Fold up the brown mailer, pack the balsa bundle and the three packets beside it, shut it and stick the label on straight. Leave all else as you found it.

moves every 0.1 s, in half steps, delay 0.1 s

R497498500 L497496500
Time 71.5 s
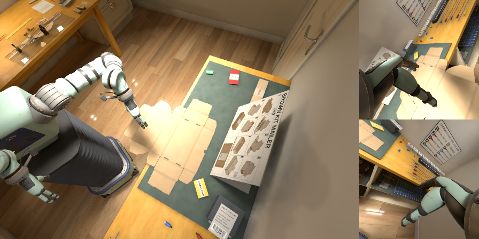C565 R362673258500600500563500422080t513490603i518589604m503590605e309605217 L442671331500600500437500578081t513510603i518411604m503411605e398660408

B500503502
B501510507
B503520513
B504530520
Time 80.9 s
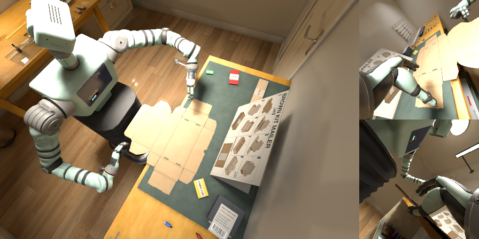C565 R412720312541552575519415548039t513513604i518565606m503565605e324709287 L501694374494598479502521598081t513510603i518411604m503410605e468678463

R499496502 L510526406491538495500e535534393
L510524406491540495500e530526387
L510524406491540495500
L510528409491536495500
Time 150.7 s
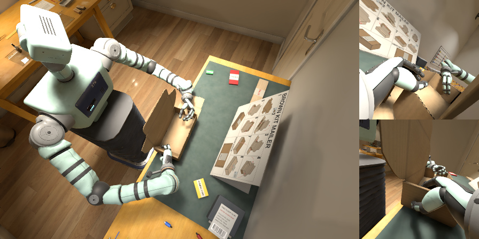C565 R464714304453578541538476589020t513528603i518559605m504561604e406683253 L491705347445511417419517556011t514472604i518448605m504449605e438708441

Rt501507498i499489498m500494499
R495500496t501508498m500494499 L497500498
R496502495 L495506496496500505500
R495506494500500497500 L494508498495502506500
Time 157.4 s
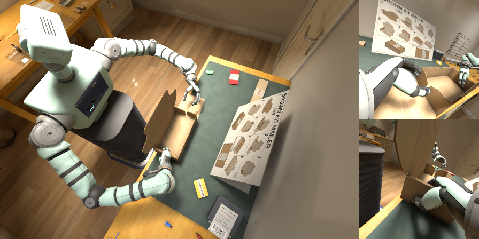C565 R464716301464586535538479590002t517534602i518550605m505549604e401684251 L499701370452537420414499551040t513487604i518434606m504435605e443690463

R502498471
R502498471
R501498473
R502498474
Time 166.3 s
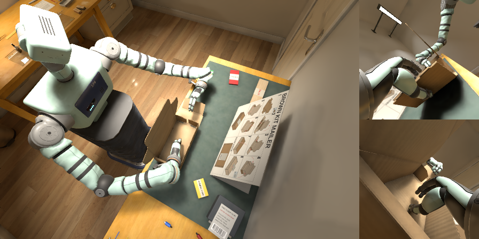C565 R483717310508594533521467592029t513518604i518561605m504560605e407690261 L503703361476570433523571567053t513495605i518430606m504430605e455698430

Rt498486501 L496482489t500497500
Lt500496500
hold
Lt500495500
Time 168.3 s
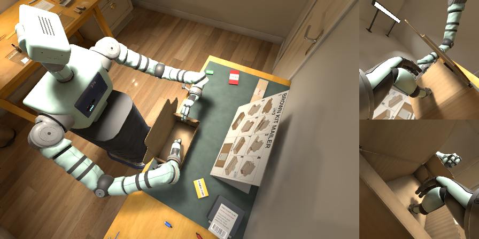C565 R483716310508594533521466592028t513519604i518561605m504560605e407690261 L497689346476572435522569569048t513491604i518430606m504430605e457697425

L545508596506488518500t500502500
Rt498484500 L546516594504484524500t500501500
L546522594503482528500
L546522594505482529500
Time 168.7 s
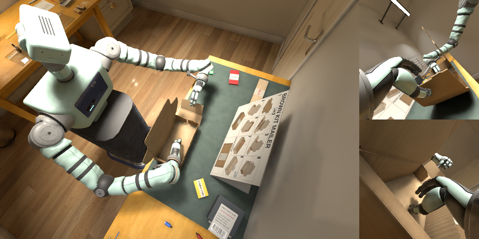C565 R483717310508594533521466592029t513519604i518561605m504560605e407690261 L507693368471570435502569573050t513492604i518430606m504430605e457694437

L535526578505478532500
L521534554506474538500
L507542531507470546500
Rt499486501 L497546513508466552500
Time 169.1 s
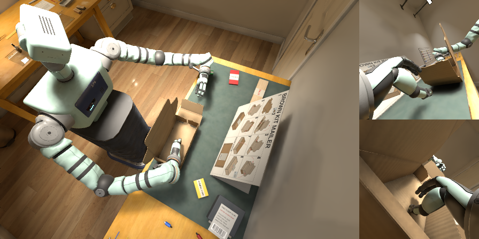C565 R483717310508594533521466592030t513518604i518561605m504560605e407690261 L512699381465564432473563573050t513492604i518430606m504430605e455693443

L490548503508464555500
L489548494508464555500
Rt499486502 L488544476507464553500
L485538451507464553500
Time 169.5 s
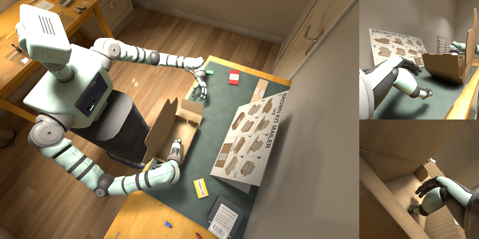C565 R483717310508594533521466592030t513518604i518561605m504560605e407690261 L510711379460551424428534561050t513492604i518430606m504430605e443700450

Rt499487502 L485534435507464553500
L487532429508464552500
L491522447506474538500
L496508476502488517500
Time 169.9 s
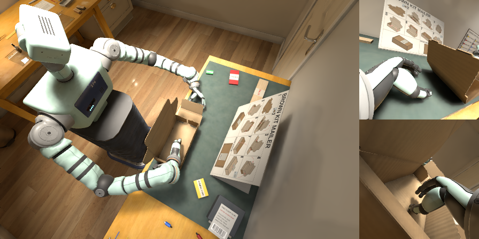C565 R483716310508594533521466592029t513519605i518561605m504560605e407690261 L507717366463540417409501541050t513492604i518430606m504430605e441701451

hold
Rt499485500
hold
L493492487
L485484468
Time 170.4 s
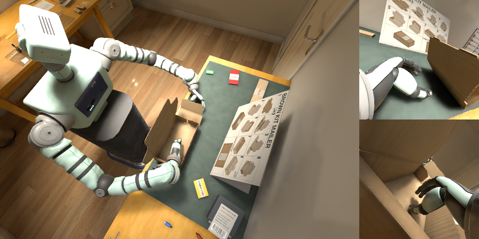C565 R483716310508594533521466592029t513519604i518561605m504560605e407690261 L507717365463540416408499540050t513492604i518430606m504430605e441701452

L482478458
L482474455
L480470457
L481470460
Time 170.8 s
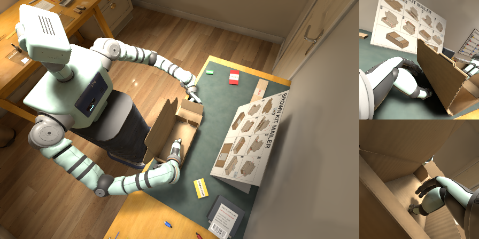C565 R483717310508594533521466592029t513519604i518561605m504560605e407690261 L503713356463540416408499540050t513492604i518430605m504430605e443700451

L481472465495500484500
L482474474485498458500
L485478481480498441500
L484480485481498437500
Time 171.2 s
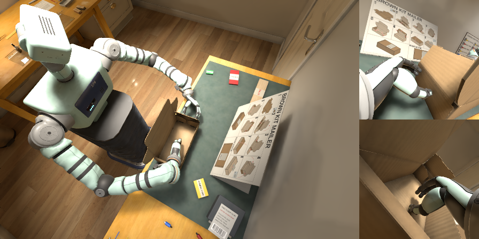C565 R483717310508594533521466592029t513518604i518561605m504560605e407690261 L499707350473541413410521538050t513492604i517430605m504430605e438706447

Rt499487502 L481482488489498436500
L483486489498500435500
L484490488503500434500t501500500
Rt499488501 L483492486506500434500
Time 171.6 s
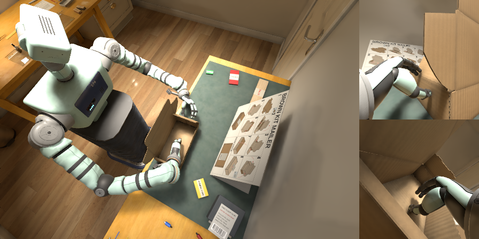C565 R483716311508594532521467592030t513518605i518561605m504560605e407690261 L497703348494544411432564536050t511493604i518430605m504430605e428714439

L481494488509508436500
L483494486514520440500t503498501
L485496486519530446500
L485498486524536456500t504497501
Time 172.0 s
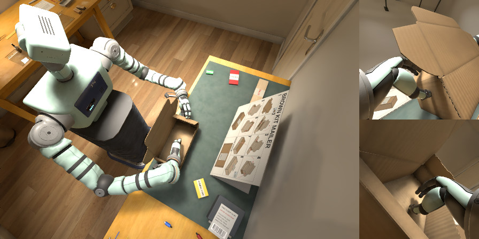C565 R483716310508594532521467592029t513519605i518561605m504560605e407690261 L493702347508552415473583548052t511494604i517429605m504430605e429715435

L488500486529544472500
L491502485536550490500t502497500
L493504487538554504500t502493500i500504500m500502500
L493506489536558513500
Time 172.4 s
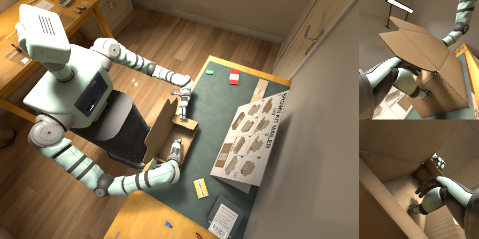C565 R483716310508594532521467592029t513519605i518561605m504560605e407690261 L491702345495567426504574567052t511493605i517429605m504430605e442707437

L493508492535558517500
Rt498487500 L493508492534556519500t503494500i500502500
L495508491542544518500
L494510488557528511500t502495500
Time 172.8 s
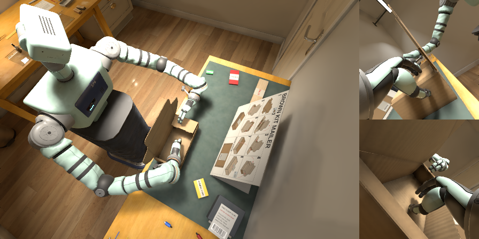C565 R484716310508594532521467592029t513519604i518561605m504560605e407690261 L489705345457581459530555578047t510491605i517433605m504430605e465687426

L495518491560518511500
L498526496556514516500
L508532506538512520500t500493500i500503500m500505500
L515536519517508521500e499498443
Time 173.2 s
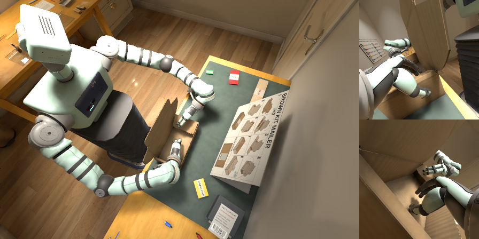C565 R483717310508594533521466592029t513519604i518561605m504560605e407690261 L488709345445583501538525589044t512489605i517433605m504431605e471677413

L511530519505504514500t501494500i500504500m500505500e492508461
L504514511501502506500t501495499i500505499m500506499
L501502506t501494499i500506499m500506500
Rt498486502 Lt501493499i500507499m500507500
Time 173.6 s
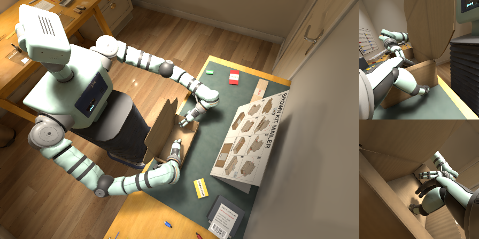C565 R483717310508594533521466592028t513520603i518561605m504560605e407690261 L489714347438578505539525589033t513481604i517437605m504435605e471678408

Lt501494499i500507499m500506499
Rt499485502 Lt501493499i500507499m500506499
R502498501500500500500 L500498503t500493499i500508499m500507499
Lt500493499i500508499m500507499
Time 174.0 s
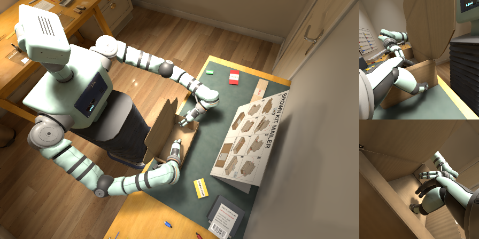C565 R483717310508594533521466592028t512520604i518561605m504560605e407690261 L489714347438578506539525589022t514475603i517441605m504440605e471678408

L500498503t500491497i500510498m500507498
Lt500489497i500511498m500508498
Rt498490500 Lt500488496i500511497m500508498
R497506500t498491500
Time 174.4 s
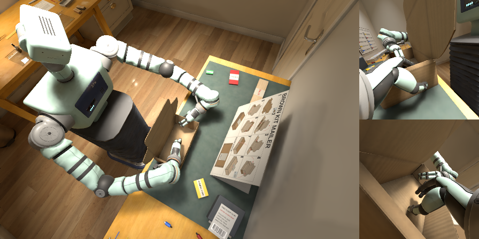C565 R484716310508594533521466592033t513515605i518561605m504560605e407690261 L489714347438578506539525589018t514474603i518444605m504443605e471678408

R497514500t498492500 L502498507
R496526502502500501500 L503498510500498500500
R496528502t499492500 L504500508
Rt500492500 L504500508500498500500
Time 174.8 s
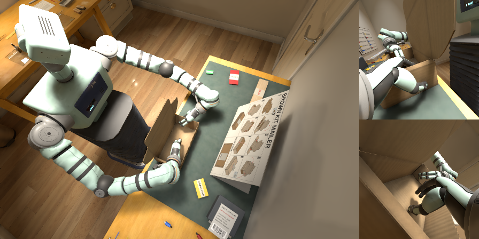C565 R483716310508594533521466592030t511518604i518561605m504560605e407690261 L489714348438579506539524589017t513473603i518444605m504443606e471677408

Rt501490501
hold
Rt501490502 L504500508500498500500t501487496i499511497m500507498
L502498507502496481500t502480492i499516494m500510496e496512528
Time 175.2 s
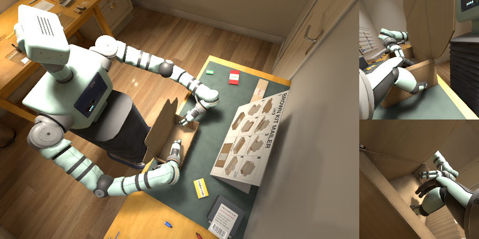C565 R483717310508594533521467592029t511519603i518561605m504560605e407690261 L489714348439579506539524589017t513473603i518444605m504443606e471678409

Rt502490502 L499498504506492459500t502480492i499517494m500511496
L500498503504492465500t502479491i499518494m500511496
Lt502479491m500510496
Rt503491502 Lt503478490i500517494m501510496
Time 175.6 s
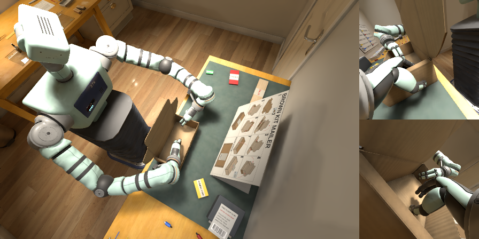C565 R483716310508594532521467592030t511517604i518561605m504560605e407690261 L489715348457590506539512591009t513469602i517448604m503447605e469680417

Rt503492502 L504498498500500500500t503477489i500518493m501510496
Lt503476488i500518492m501510496
Lt503474487i499519492m500510496
Rt503492501
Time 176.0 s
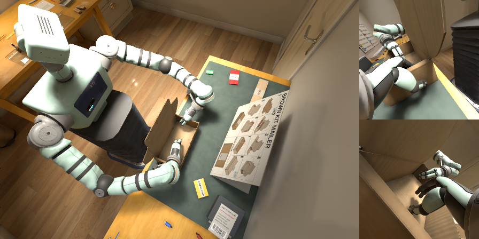C565 R483716310508594532521467592030t512518604i518561605m504560605e407690261 L489715348457590507539512591007t514469602i518450604m504449604e469680417

Lt503473485i497519491m500510495
Rt503492501 Lt502472484i495520490m500510495
Lt502470483
Li496521489
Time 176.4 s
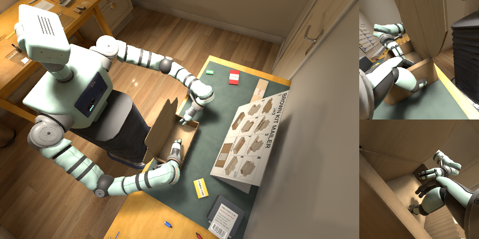C565 R483716310508594532521467592030t513518604i518561605m504560605e407690261 L490715348457590506539512591005t515468602i520451604m503450604e469680417

Rt503493502 L501500498499500504500t502473485i498519490
L503506500497502513500t501480490i499515493m501507497
R498526506 L504510498495504519500t500484493i500511495m501505498
Rt504494501 L504514498495502519500t500488496i500509497m501503499
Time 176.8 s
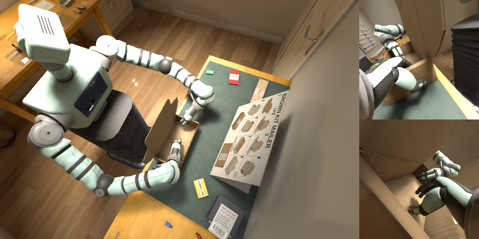C565 R483716310508594532521467592030t512518604i518561605m504560605e407690261 L490715349451587506539516591003t514467602i517451604m503451604e470680413

Rt504494501 L504518498498502516500t499490496i500508497
L501524498501502511500t499491497i500507498
L501524498504500508500t499492497m500502499
Rt506495502 L501524498505500506500t498492498i500506498
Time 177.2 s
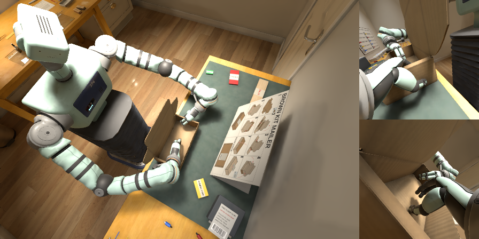C565 R483716310508594532521467592031t511517604i518561605m504560605e408690261 L490716348444583504539522589004t516468602i517451604m504452604e470679409

R502526504 Lt498493498
Rt508495502 Li500505498m500501500
Rt508495501
hold
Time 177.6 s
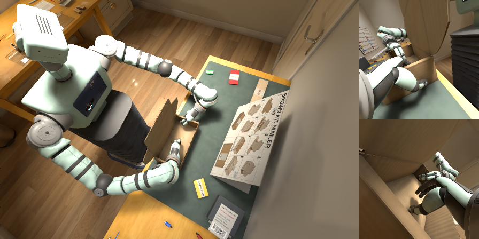C565 R483716310508594532521467592030t510518605i518561605m504560605e408690261 L490716348445583504539522589005t516469603i517451604m504452604e470679409

Rt509495501 Lt498493498
L500518500t498495498i500503499
L499508502503498502500t499498500i500501500
Rt509495501 L499498502500496497500t500501500i500499500m500499500
Rt509495501 L499496502500498500500t500501500i500499500m500498500
